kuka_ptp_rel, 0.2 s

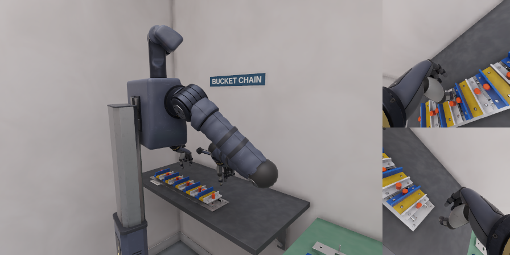R joints 31 42 -80 130 5 -73 62, 349 -64 149, 0 0 -100, 90 43 1, 17, tips 15 24 124, 15 70 126, 6 43 74, -10 40 66, -22 39 59. L joints -16 61 -38 138 -9 -71 80, 317 259 141, 3 0 -100, -98 -19 -3, 29, tips 15 -17 124, 16 -77 125, 6 -44 74, -10 -40 66, -22 -39 60. Torso joints 914. Base. Camera -323 -890 617, 50 85 -18, 86 -51 -2

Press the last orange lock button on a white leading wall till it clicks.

R: PTP_REL {A1 0.04, A2 0.21, A3 0.07, A4 -0.05, A5 0.17, A6 0.30, A7 -0.03}
R: GRIP(17.1)
L: PTP_REL {A1 -2.54, A2 6.95, A3 3.75, A4 1.73, A5 3.19, A6 2.78, A7 3.36}
L: GRIP(29.0)
